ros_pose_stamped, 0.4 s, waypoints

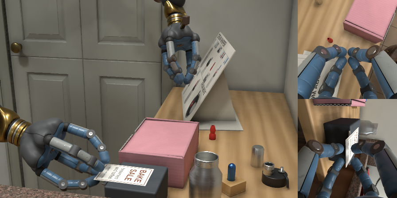R 636 -263 81, 94 -2 -34, 23 -71 67, 30, tips 0 -25 179, 25 0 179, 0 24 179, -24 0 179. L 757 191 181, 22 -52 -82, -42 -81 40, 10, tips 0 15 179, 15 0 179, 0 -15 179, -15 0 179. Base. Camera 934 -1014 494, -22 93 -30, 97 23 0
right_pose: {position: {x: 0.6362, y: -0.2634, z: 0.0810}, orientation: {x: 0.760, y: 0.308, z: 0.527, w: 0.225}}
right_gripper: {position: 0.0295}
right_thumb: {thumb_x: 0.0000, thumb_y: -0.0246, thumb_z: 0.1787}
right_index: {index_x: 0.0246, index_y: 0.0000, index_z: 0.1789}
right_middle: {middle_x: -0.0001, middle_y: 0.0245, middle_z: 0.1787}
right_ring: {ring_x: -0.0243, ring_y: 0.0001, ring_z: 0.1788}
left_pose: {position: {x: 0.7574, y: 0.1913, z: 0.1812}, orientation: {x: 0.938, y: -0.180, z: 0.166, w: 0.247}}
left_gripper: {position: 0.0104}
left_thumb: {thumb_x: 0.0000, thumb_y: 0.0148, thumb_z: 0.1787}
left_index: {index_x: 0.0153, index_y: 0.0000, index_z: 0.1792}
left_middle: {middle_x: 0.0003, middle_y: -0.0152, middle_z: 0.1792}
left_ring: {ring_x: -0.0151, ring_y: 0.0002, ring_z: 0.1790}
base: {forward: 0.0000, left: 0.0000, turn_left: 0.000}

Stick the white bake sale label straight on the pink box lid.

right_pose: {position: {x: 0.6475, y: -0.2633, z: 0.0781}, orientation: {x: 0.760, y: 0.309, z: 0.526, w: 0.224}}
right_gripper: {position: 0.0200}
right_thumb: {thumb_x: 0.0000, thumb_y: -0.0196, thumb_z: 0.1787}
right_index: {index_x: 0.0195, index_y: 0.0000, index_z: 0.1789}
right_middle: {middle_x: -0.0001, middle_y: 0.0195, middle_z: 0.1787}
right_ring: {ring_x: -0.0193, ring_y: 0.0001, ring_z: 0.1788}
left_pose: {position: {x: 0.7575, y: 0.1912, z: 0.1811}, orientation: {x: 0.938, y: -0.180, z: 0.166, w: 0.247}}
left_gripper: {position: 0.0102}
left_thumb: {thumb_x: 0.0000, thumb_y: 0.0147, thumb_z: 0.1787}
left_index: {index_x: 0.0152, index_y: 0.0001, index_z: 0.1792}
left_middle: {middle_x: 0.0003, middle_y: -0.0151, middle_z: 0.1792}
left_ring: {ring_x: -0.0153, ring_y: 0.0002, ring_z: 0.1790}
